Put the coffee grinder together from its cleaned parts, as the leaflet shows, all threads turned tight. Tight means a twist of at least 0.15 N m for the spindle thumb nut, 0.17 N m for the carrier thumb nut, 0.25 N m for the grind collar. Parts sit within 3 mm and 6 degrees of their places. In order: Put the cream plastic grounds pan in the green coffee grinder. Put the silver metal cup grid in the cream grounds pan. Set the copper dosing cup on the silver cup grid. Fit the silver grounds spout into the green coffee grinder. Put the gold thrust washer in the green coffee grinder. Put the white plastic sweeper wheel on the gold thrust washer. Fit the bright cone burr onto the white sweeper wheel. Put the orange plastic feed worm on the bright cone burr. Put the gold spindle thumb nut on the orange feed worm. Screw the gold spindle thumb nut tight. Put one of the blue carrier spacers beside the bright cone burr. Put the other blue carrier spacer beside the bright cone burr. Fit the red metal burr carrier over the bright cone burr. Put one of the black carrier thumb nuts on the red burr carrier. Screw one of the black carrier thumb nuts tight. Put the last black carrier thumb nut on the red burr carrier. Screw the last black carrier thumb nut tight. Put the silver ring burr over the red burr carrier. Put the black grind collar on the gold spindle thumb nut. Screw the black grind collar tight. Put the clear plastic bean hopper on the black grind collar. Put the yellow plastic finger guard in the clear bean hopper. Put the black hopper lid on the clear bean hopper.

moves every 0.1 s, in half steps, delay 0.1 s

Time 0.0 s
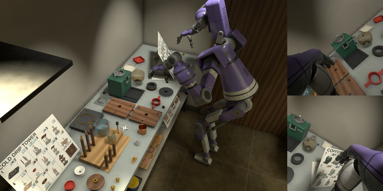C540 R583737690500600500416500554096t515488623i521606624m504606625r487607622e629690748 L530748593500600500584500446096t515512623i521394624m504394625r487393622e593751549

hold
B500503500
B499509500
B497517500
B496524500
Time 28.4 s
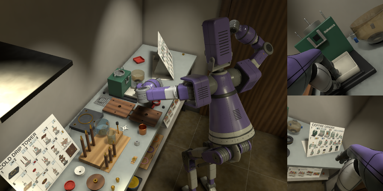C540 R636732673500600500442500581096t515488623i521606624m504606625r488607622e714723646 L495823644472596508588529462001t514461624i524446626m506445626r490457556e504759563

Lt500508500i500493499m500494499r500501502
Lt500511501i501487501m500492500r500501505
Lt501512501i500492500m500494500r500503506
Lt501506501i500498500m500498500r500502506
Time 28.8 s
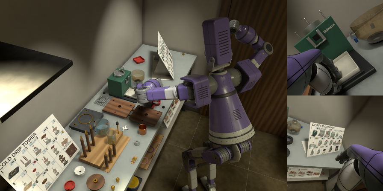C540 R636732673500600500442500581096t515488623i521606624m504606625r487607622e714723646 L495823644472596508588529462018t515470624i524436626m506438625r490459560e504760563

L502498498t500498500r500501505
L511486493r500500504
L519472488e494484495
L523458488e492480495
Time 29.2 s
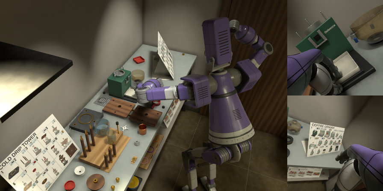C540 R636732673500600500442500581096t515488623i521606624m504606625r487607622e714723646 L498820643472596509588529462016t515469624i524438626m506438625r490460565e504758563

L521454488r500500501e494482495
L517458493e496486498
L514468495e496488498
L508484497
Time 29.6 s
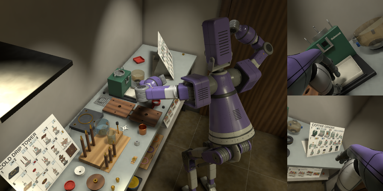C540 R636732673500600500442500581096t515488623i521606624m504606625r488607622e714724646 L502811641472596509588529462015t515469624i524438626m506438625r490460566e503755562

hold
hold
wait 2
R490516519500510500500 L505478492500508498500
R479532538500522500500 L513452485498516496500
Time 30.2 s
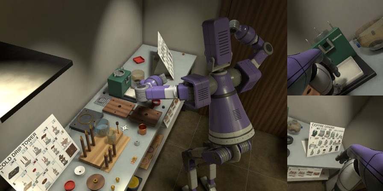C540 R635733674500600500444500583096t515488623i521606624m504606625r487607622e713724647 L502809640473596509587528460015t515469624i524438626m506438625r490460566e502754560

R470546553500530500500 L518430478498520494500
R467552561500534500500 L522418472497524492500
R465558565500536500500 L524408470495528490500e487448443
R465558565502538500500 L526406470493530491500e492448447
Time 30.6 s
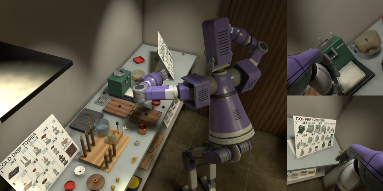C540 R628744687500600499466501594096t515488623i521606624m504606625r487607622e706726653 L507792634480597511580523444015t515469624i524438626m506438625r490460566e499745549

R465556563502536500500 L526408470493530491500e496452448
R467552559502534500500 L526410470493528491500
R474542548502528500500 L526404470493528491500
R483530534502520500500 L526406470493528491500
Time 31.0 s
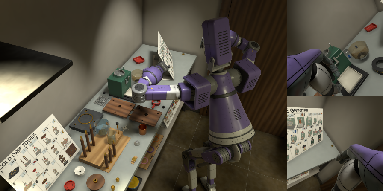C540 R622755699500600500490500599096t515488623i521606624m504606625r487607622e695729659 L513772628488599510567515427015t515469624i524438626m506438625r490460566e498736539

R490516519500512500500e485498507 L526404470493530491500
R497506506 L526406472491530493500
L526406472491528493500
L526408472491528493500
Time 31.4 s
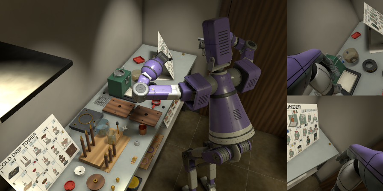C540 R620757702500600499495501600096t515488623i521606624m504606625r487607622e693728660 L520749620496600506548507412015t515468624i524438626m506438625r490460566e499730534

L524414474491528493500
L522422476492524495500
L519438482492518497500
L513456487494514497500
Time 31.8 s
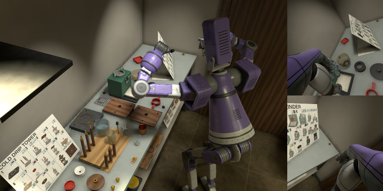C540 R620757702500600500495500600096t515488623i521606624m504606625r487607622e693728660 L524735616499600501534501406015t515468624i524438626m506438625r490460566e499725536

L505478494
hold
hold
hold
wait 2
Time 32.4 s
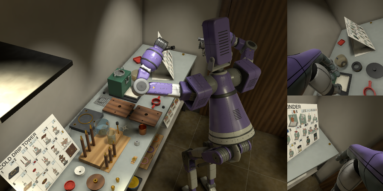C540 R620757702500600500495500600096t515488623i521606624m504606625r487607622e693728660 L525732615500600500531500405015t515468624i524438626m506438625r490460566e499724537

L498500502
hold
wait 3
Ri501500500r500492501
Ri502500500m501500500r500462496
